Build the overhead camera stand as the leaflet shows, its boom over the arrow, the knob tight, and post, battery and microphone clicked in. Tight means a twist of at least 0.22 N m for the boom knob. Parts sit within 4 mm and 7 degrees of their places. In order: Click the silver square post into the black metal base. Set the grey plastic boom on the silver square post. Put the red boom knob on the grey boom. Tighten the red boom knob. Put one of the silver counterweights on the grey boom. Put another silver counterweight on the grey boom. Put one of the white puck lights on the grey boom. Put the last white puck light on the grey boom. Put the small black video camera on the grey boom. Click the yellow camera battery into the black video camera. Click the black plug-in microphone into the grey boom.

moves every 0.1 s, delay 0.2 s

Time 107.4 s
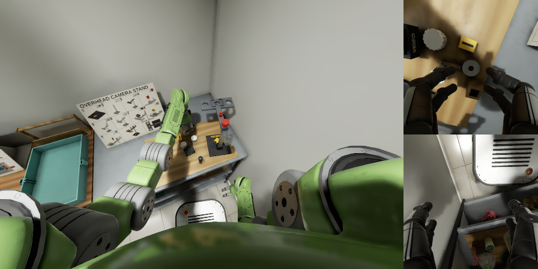C559 R554753285500600500401500487126t518426647i518574647m482574647r482426647e540643226 L472680371500600499441501581050t518533646i518467647m482467647r482532646e458614295 E493559

L500499499
hold
L499501499t500498500i500503500m500503500r500498500
L499508499t500496500i500505500m500505500r500496500
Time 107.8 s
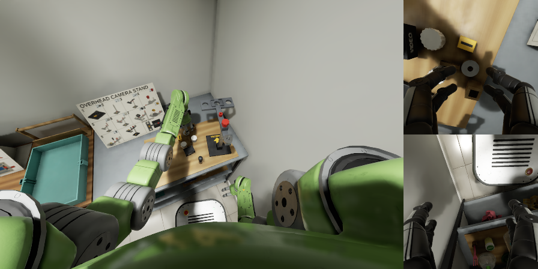C559 R554753285500600500401500487126t518426647i518574647m482574647r482426647e540643227 L472680371500600500441500581050t518533646i518467647m482467647r482532646e458615295 E493559

L500517498t500499500i500501500m500501500r500499500
L500523498t500492498i500512497m500512497r500488497
L500524499t500498500i500502500m500502500r500498500
L499520499t500494499i500509498m500510498r500491498
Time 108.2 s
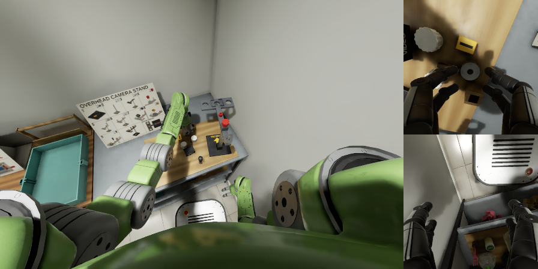C559 R554753285500600500401500487126t518426647i518574647m482574647r482426647e540643226 L472685371500600500441500581044t518530646i518470647m482470647r482530646e458616295 E493559

L499515499t500502501i500496501m500496501r500504501
L500508499
hold
Lr500502501
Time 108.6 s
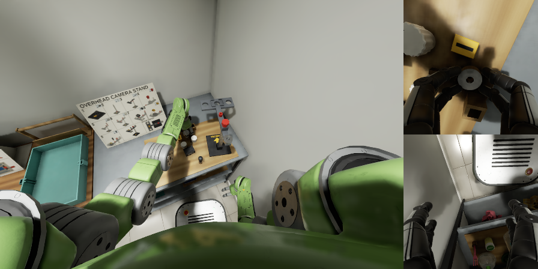C559 R554753285500600500401500487126t518426647i518574647m482574647r482426647e540643226 L472694371500600499441501581035t518526646i518475646m482476646r482524645e458617296 E493559

hold
Lt500498500i500502500m500502500r500498500
Lt500492500i500508500m500508500r500492500
Lt500489500i500511500m500511500r500489500
Lt500497499i500505499m500506499r500494499
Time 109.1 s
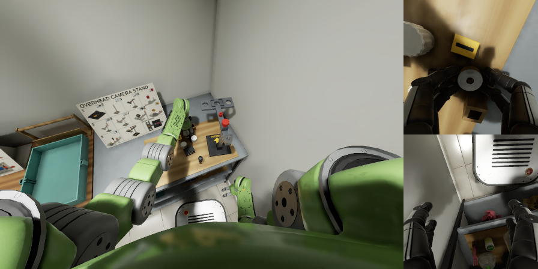C559 R554753285500600500401500487126t518426647i518574647m482574647r482426647e540643226 L472694371500600500441500581038t518527646i518473646m482473646r482527646e458617296 E493559

Lt500493498i500512496m500513496r500488496
Lt500487495i500520492m500520492r500482492
Lt500490497i500513496m500514495r500487495
hold
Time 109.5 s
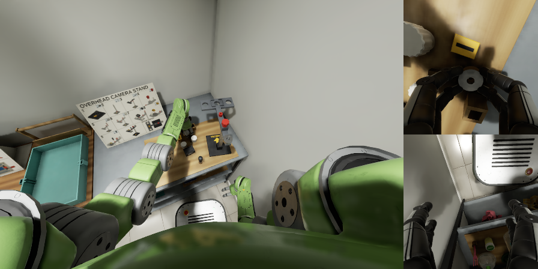C559 R554753285500600500401500487126t518426647i518574647m482574647r482426647e540643226 L472694371500600500441500581024t518521646i518480645m482480646r482519646e458617296 E493559

hold
L502486498
L505472496
L510459493501499500500i500513495m500513495r500487495
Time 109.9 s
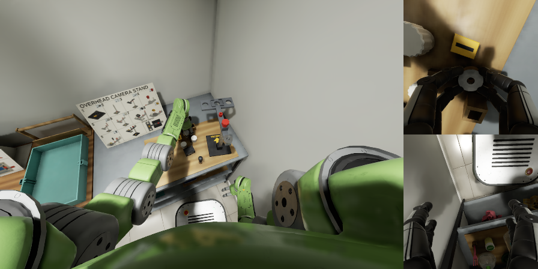C559 R554753285500600500401500487126t518426647i518574647m482574647r482426647e540643226 L472693370500600500441500581023t519520646i518480646m482481646r482519645e458617296 E493559

L516451490500498500500t500489496i500516494m500516494r500484494
L520448488500496500500t500488495i500518493m500518493r500482493
L522448487499494500500t500487495i500519493m500519493r500481493
L522450486499493500500
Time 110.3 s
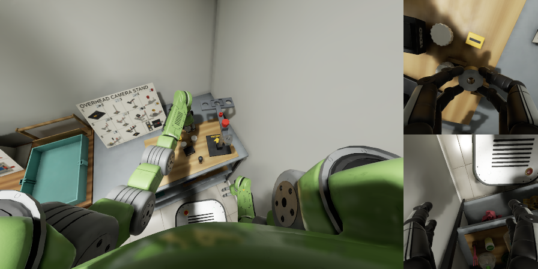C559 R554753285500600500401500487126t518426647i518574647m482574647r482426647e540643226 L476679368500600501440499580023t519520646i518481645m482481646r482519645e459616292 E493559

L523450485499493500500
L524451483499492500500
L525451482499492500500
Re500500501 L526453481499493500500e511469495
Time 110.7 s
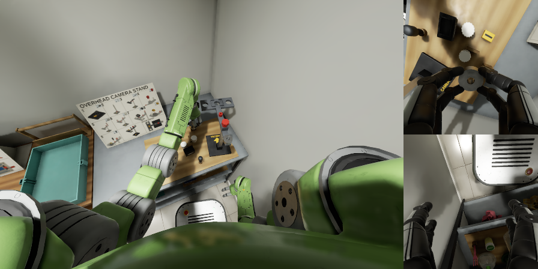C559 R554753285500600500401500487126t518426647i518574647m482574647r482426647e540643226 L487655362500600502432499573022t519519645i518481645m482481646r482519645e463611289 E493559

Re499500501 L527453480499493500500e511461493
Re500500500 L528455477499493500500e511458490
Re500500499 L529457475499493499500e511462489
L530460473499493500500
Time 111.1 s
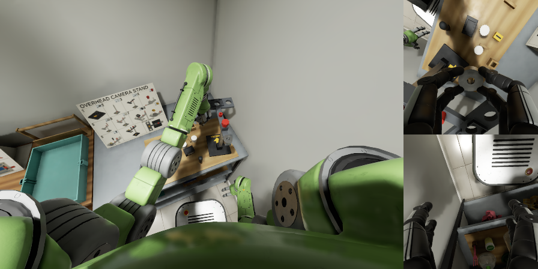C559 R554754285500600500401500487126t518426647i518574647m482574647r482426647e539643227 L498635354500600502424499565022t519519645i518481645m482481646r482519645e468599287 E493559

L532464470499492500500
L535473466499492500500
L537482462499493500500
L535497461499495500500
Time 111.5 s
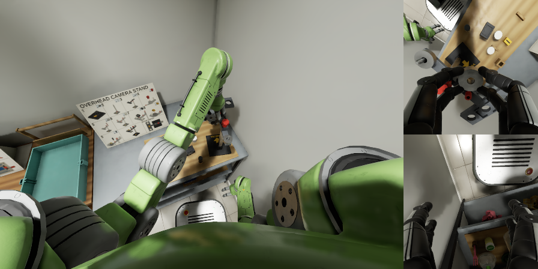C559 R554754285500600500401500487126t518426647i518574647m482574647r482426647e539643226 L511620343500600501418499557022t519519645i518481645m482481646r482519645e473586281 E493559

L532509464499496499500
L523513472499497499500
L514511481
L506507490
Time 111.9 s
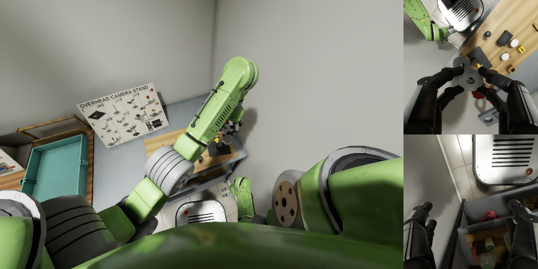C559 R554754285500600500401500487126t518426647i518574647m482574647r482426647e539643227 L524619330500600501414500551022t519519645i518481645m482481646r482519645e478585274 E493559

L501502497500500500500
L499499499
hold
hold
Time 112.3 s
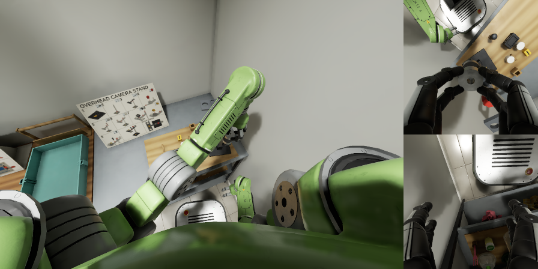C559 R554754285500600500401500487126t518426647i518574647m482574647r482426647e539643227 L528623325500600501413500550022t519519645i518481645m482481646r482519645e479589272 E493559

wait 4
L498500498t499487495i501518493m501518493r501482493
L498501499i501518493m501518493r501482493
L498502499500500499500i501519492m501518492r501482493
L499502499i501519492m501518492r501482493
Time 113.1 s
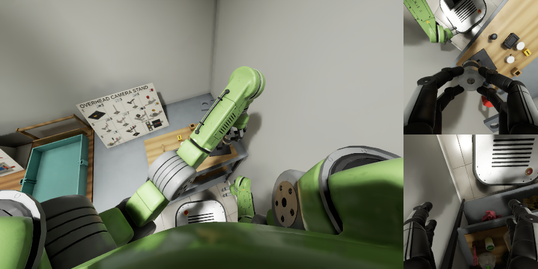C559 R554754285500600500401500487126t518426647i518574647m482574647r482426647e539643227 L528623325500600500413500550022t519519645i518481645m482481646r482519645e479589272 E493559

L499502499i501518492m501518492r501482493
L499503499i501518493m501518493r501482493
L499505498i501518493m501518493r501482493
L499505498i501518493m501518493r501482493
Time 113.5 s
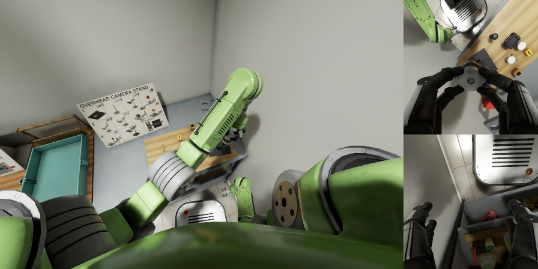C559 R554754285500600500401500487126t518426647i518574647m482574647r482426647e539643227 L528624325501600500413501550022t519520646i518481645m482481645r482519645e479590272 E493559

L499504498i501518493m501518493r501482493
L499505499i501518493m501518493r501482493
L499505499i501518493m501518493r501482493
L499504499i501518493m501518493r501482493
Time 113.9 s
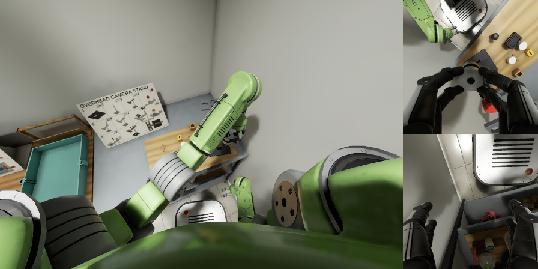C559 R554754285500600500401500487126t518426647i518574647m482574647r482426647e539643227 L528627325501600500413501550022t519520646i518481645m482481645r482519645e479592272 E493559

L499504499i502518493m502518493r502482493e498501499
L499504498i502518493m502518493r502482493e498500498
L499504498i502518493m502518493r502482493e498501499
L499505498i502518493m502518493r502482493e499503499
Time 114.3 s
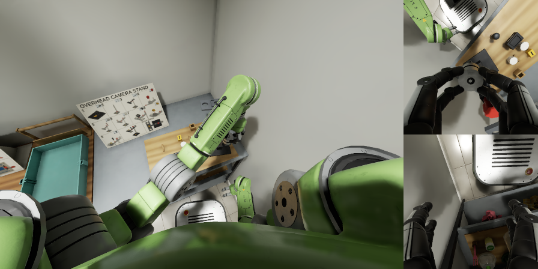C559 R554754285500600500401500487126t518426647i518574647m482574647r482426647e539643227 L528630325501600500413501550022t519520646i518481645m482481645r482519645e479594272 E493559

L499504499i502518493m502518493r502482493
Li502518493m502518493r502482493
Li502518493m502518493r502482493
Li502518493m502518493r502482493
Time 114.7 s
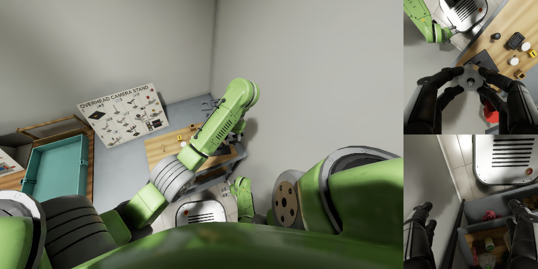C559 R554754285500600500401500487126t518426647i518574647m482574647r482426647e539643227 L528631325501600500413501550022t519519645i518481645m482481645r482519645e478595271 E493559

Li502518493m502518493r502482493
Lt500493498i501509497m501509497r501491497
L498500499t499500500i500501500m500501500r500499500
L498499499t500501500i500499500m500499500r500501500
Lt500502500i500499500m500499500r500502500
Lt500502500i500499500m500499500r500502500
Lt500503500i500498500m500498500r500503500
Li500498500m500498500r500503500
Li500498500m500498500r500502500
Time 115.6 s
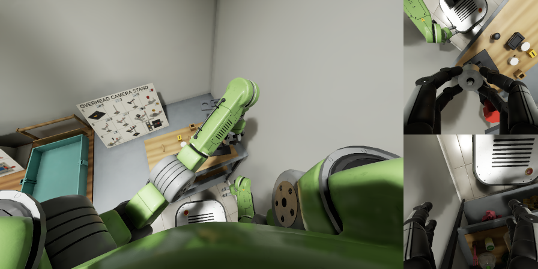C559 R554754285500600500401500487126t518426647i518574647m482574647r482426647e539643227 L528631325501600500413501550029t519523646i518478646m482478646r482522646e478595271 E493559

hold
Lt500501500i500499500m500498500r500501500
Li500498500m500498500r500502500
L499494498t500505501i500495501m500494501r500506501
L499484498i500495501
L494479501500502500500m500496500
L485481505500504500500t500502500i500498500
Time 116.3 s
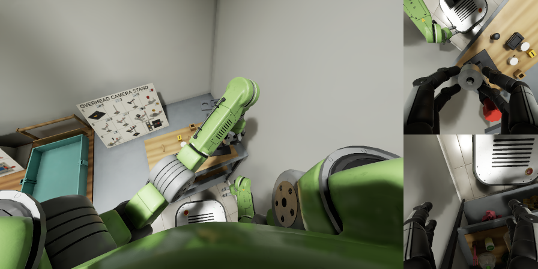C559 R554754285500600500401500487126t518426647i518574647m482574647r482426647e539643227 L528630325501600500413501550038t519527646i518473646m482473647r482527646e478594271 E493559

L474487512500507500500r500501500
L464495520500511500500i500499500
L459502526500515501500e485500510
L458508530500516501500e487505513
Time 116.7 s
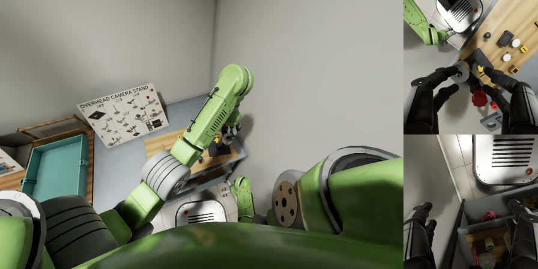C559 R554754285500600500401500487126t518426647i518574647m482574647r482426647e539643227 L520623329501600500417501556043t519530647i518471647m482470646r482529647e475588272 E493559

Re500501499 L461513532501516501500e488509515
L464518533501516501500
L469524530501513500500
L472532526501508500500e490516512
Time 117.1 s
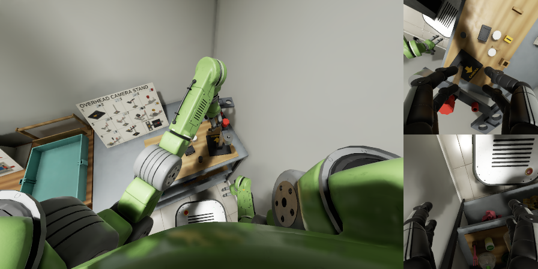C559 R554753285500600500401500487126t518426647i518574647m482574647r482426647e540643226 L504627342501600500433500574044t519530647i518470647m482470646r482530647e470589277 E493559

L476539521
L481544515
L485548510
L488550506501500500500
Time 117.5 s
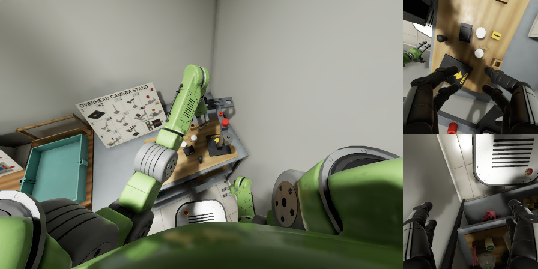C559 R554753285500600500401500487126t518426647i518574647m482574647r482426647e539643226 L493641353500600500441501581044t519530647i518470647m482470646r482530647e465595283 E493559

L489550504
L491550502
L493543501
L495533500
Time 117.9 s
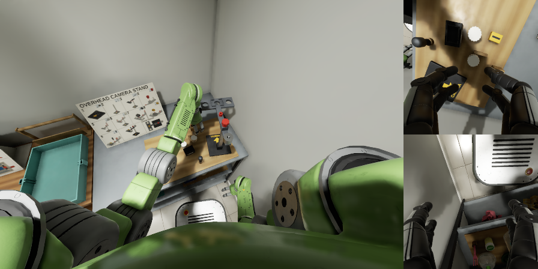C559 R554753285500600500401500487126t518426647i518574647m482574647r482426647e539643226 L487662356500600499442501581044t519530647i518470647m482470646r482530647e463607284 E493559

L498520500
L499509499
hold
hold
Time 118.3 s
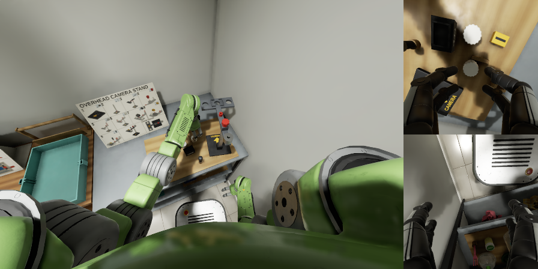C559 R554753285500600500401500487126t518426647i518574647m482574647r482426647e540643226 L486675357500600500441500581044t519530647i518470647m482470646r482530647e462613283 E493559

hold
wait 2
L501500500
hold
L500499499
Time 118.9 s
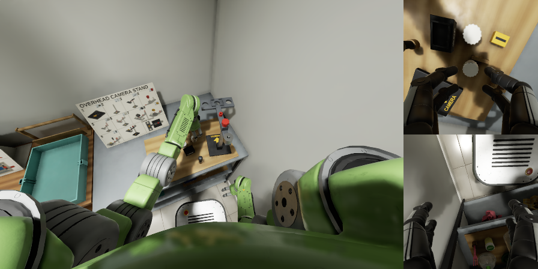C559 R554753285500600500401500487126t518426647i518574647m482574647r482426647e539643226 L486675357500600500441500581044t519530647i518470647m482470646r482530647e462614283 E493559

hold
hold
L499509499t500497500i500503500m500503500r500497500
L499518499i500503499r500497499
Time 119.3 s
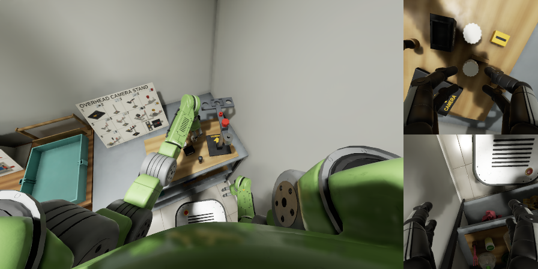C559 R554753285500600500401500487126t518426647i518574647m482574647r482426647e539643226 L486675357500600500441500581044t519530647i518470647m482470646r482530647e462614283 E493559

L499524499t500492498i500511497m500511497r500489497
L499524499t500499500i500501500m500501500r500499500
L500521499t500494499i500508499m500508499r500492499
L500515499t500501501i500497502m500497502r500503502
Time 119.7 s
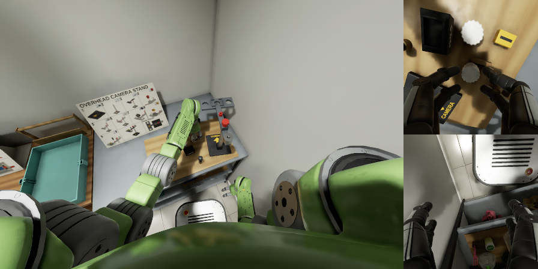C559 R554753285500600500401500487126t518426647i518574647m482574647r482426647e539643226 L486683357500600500441500581032t519525646i518477645m482476645r482524645e462616284 E493559

L499508498i500498501m500498501r500502501
Lt500503501
L500499499
hold
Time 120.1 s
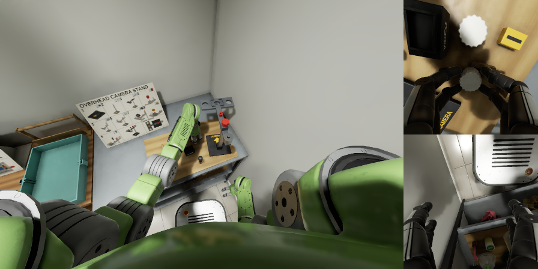C559 R554753285500600500401500487126t518426647i518574647m482574647r482426647e539643226 L486689357500600500441500581033t519525646i518476646m482476647r482524646e462618284 E493559

Lt500497500i500503500m500503500r500497500
Lt500491500i500508500m500509500r500492500
Lt500498500i500502500m500502500r500498500
Lt500493498i500510497m500510497r500490497
Lt500496500i500504500m500501500r500496500
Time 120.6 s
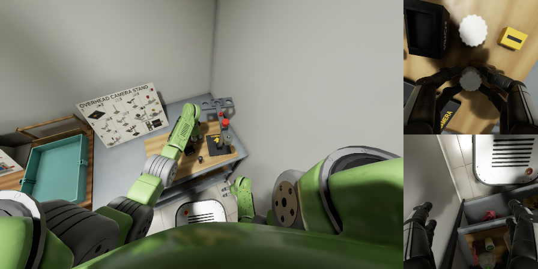C559 R554753285500600500401500487126t518426647i518574647m482574647r482426647e539643226 L486689357500600500441500581029t519522647i518478647m482478647r482523647e462619284 E493559

Lm500499500r500501500
Lt500496498i500506498m500507498r500494498
Lt500492496i500514494m500516494r500486494
Lt500491496i500516494m500518494r500484494
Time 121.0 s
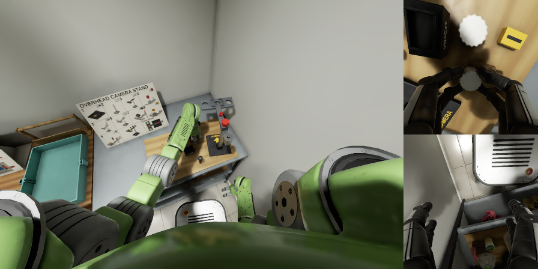C559 R554753285500600500401500487126t518426647i518574647m482574647r482426647e539643226 L486689357500600501441500581021t519518647i518481647m482479647r482520647e462619284 E493559

Li500513495m500515495
hold
hold
L499488499
L500475499
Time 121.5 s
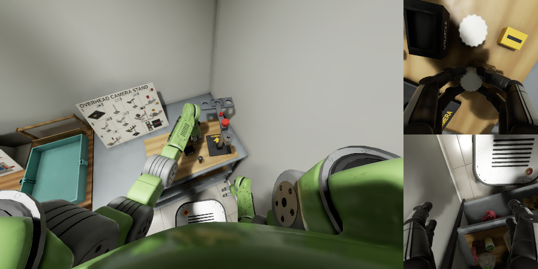C559 R554753285500600500401500487126t518426647i518574647m482574647r482426647e539643226 L486689357500600500441500581017t519517646i518484645m482483646r482519646e462619284 E493559

L500463500i500513495m500515494r500483494
L501456501t499490496i500515494m500517493r500481493
L502451502t499488495i500518493m500519492r500479492
L503451504i500519492m500521491r500478491
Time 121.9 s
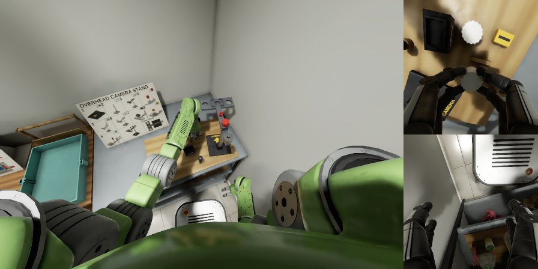C559 R554753285500600500401500487126t518426647i518574647m482574647r482426647e539643226 L486677357501600501441499581017t519517646i518484645m482483646r482519646e462616283 E493559

L503450508
L503451512
L502452515i500518492
L501453518t499493498i500511496m500514495r500485495
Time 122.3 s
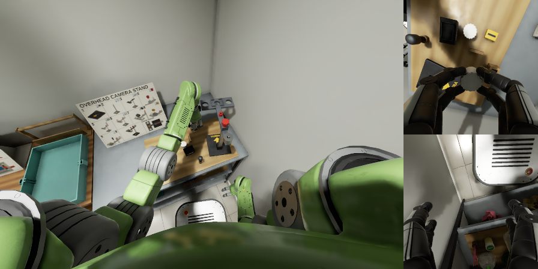C559 R554753285500600500401500487126t518426647i518574647m482574647r482426647e539643226 L487656360501600501441499581016t519516645i518484645m482483646r482518645e463607286 E493559

L502454521500506500500
L504456523500512500500
L508462523500515501500t500492497
L514467524500516500500t500491496i500513495m500515494r500483494
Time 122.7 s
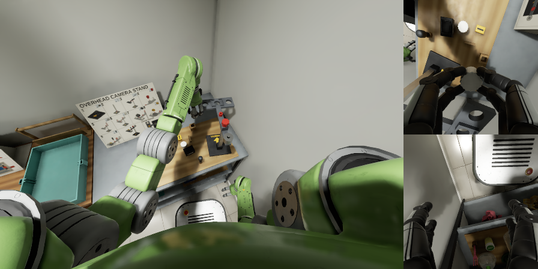C559 R554753285500600500401500487126t518426647i518574647m482574647r482426647e539643226 L488637369501600501446500584017t519517646i518484645m482483646r482519646e465593295 E493559

L523479521500515500500t500490495i500515494m500517493r500481492
L528491518501514500500t499488495i500517493m500519492r500479491
L527501512501510500500i500518492m500520491r500478490
L521504507502506499500r500478491
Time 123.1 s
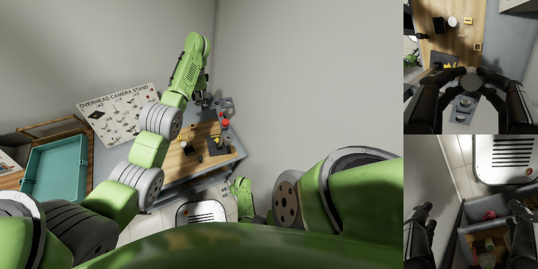C559 R554753285500600500401500487126t518426647i518574647m482574647r482426647e540643226 L496626379500600499466501594016t519516645i518484645m482483646r482518646e470577306 E493559

L511503502
L503501500
L499500499t499491496i500515494m500517493r500483493
Lt499493498i500511496m500514495r500486495
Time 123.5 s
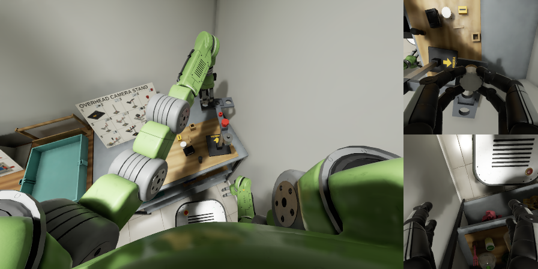C559 R554753285500600500401500487126t518426647i518574647m482574647r482426647e539643226 L503627382500600500474500596016t519516645i518484645m482483645r482518645e475574310 E493559

Lr500485495
hold
L500500498
L499502498
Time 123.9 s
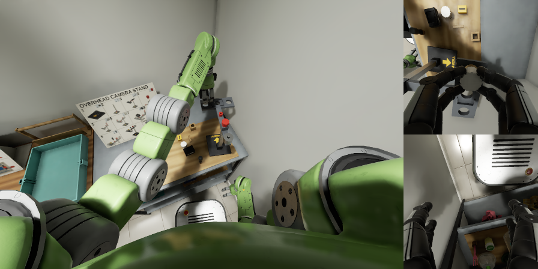C559 R554753285500600500401500487126t518426647i518574647m482574647r482426647e539643226 L503627382500600501473500596017t519517646i518484645m482483646r482519646e475574310 E493559

L499504498499500500500
L499505499
L499505499
L499505498
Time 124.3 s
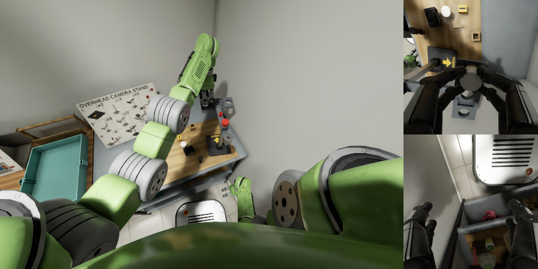C559 R554753285500600500401500487126t518426647i518574647m482574647r482426647e539643226 L504629382500600500473500596017t519517646i518484645m482483646r482519646e475575310 E493559

L499505498
L499504498
L499505498
L499505499
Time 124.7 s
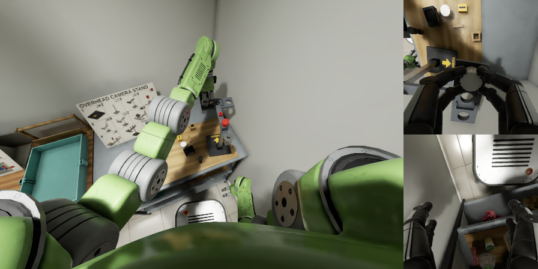C559 R554753285500600500401500487126t518426647i518574647m482574647r482426647e539643226 L504631382500600499473501596017t519517646i518484645m482483646r482519646e475576310 E493559

L499505499
L499504499
L500504498
hold
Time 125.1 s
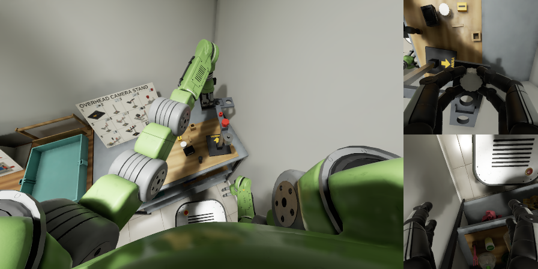C559 R554753285500600500401500487126t518426647i518574647m482574647r482426647e539643226 L504634382500600500473500596017t519517646i518484645m482483646r482519646e475577310 E493559

hold
Lt499491496i501513495m501516494r501482493
L499500498t499489496i501515494m501518493r501479492
Lt500494498i500508497m500509497r500489496
L499499498t500501500i500500501m500501500r500500501
Li500499500m500499500r500501500
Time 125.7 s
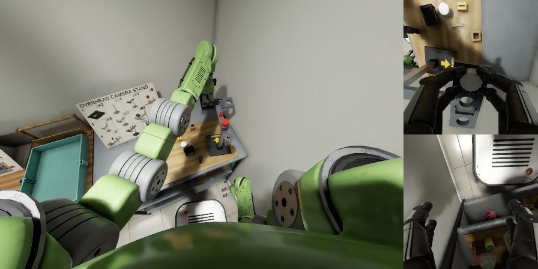C559 R554753285500600500401500487126t518426647i518574647m482574647r482426647e539643226 L504634382500600500473500596016t519517646i518484645m482483646r482519646e476578310 E493559

L499499498t500502500i500499500m500499500r500502500
Lt500502500i500498499m500498499r500502499
Lt500503500i500497500m500497500r500502500
Lt500503500i500497500m500497500r500503500
Lt499503500
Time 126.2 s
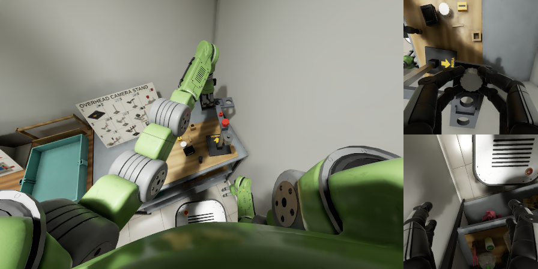C559 R554753285500600500401500487126t518426647i518574647m482574647r482426647e539643226 L504634382500600500473500596022t519519646i518482645m482480646r482522646e475578310 E493559

Li500498500r500501500
Li500498500m500499500
Li500498501m500499501
Lt500501501i500498501m500498501
hold
L498499498i500499500
Lr500500501
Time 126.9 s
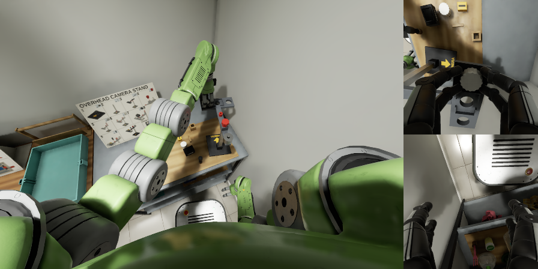C559 R554753285500600500401500487126t518426647i518574647m482574647r482426647e539643226 L504634382500600500473500596030t518523646i518477646m482477647r482524646e475578310 E493559

hold
hold
L499489498t500505500i500494500m500495500r500505500
L498479497t500511500i500489500m500489500r500511500
L495477492501498501500t500511500i500488500m500488500r500512500
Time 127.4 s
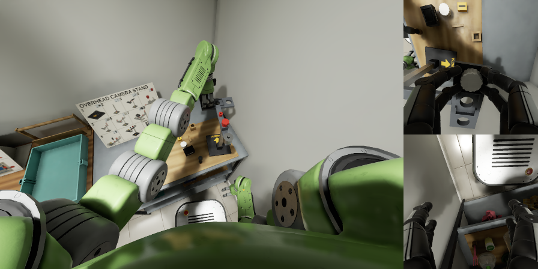C559 R554753285500600500401500487126t518426647i518574647m482574647r482426647e539643226 L504634382500600500473500596031t518524647i518476646m482476647r482524647e475578310 E493559

L490483484502493501500i500492500m500492500
L483494475504485501500
L477504468505477501500
L475513465506472501500
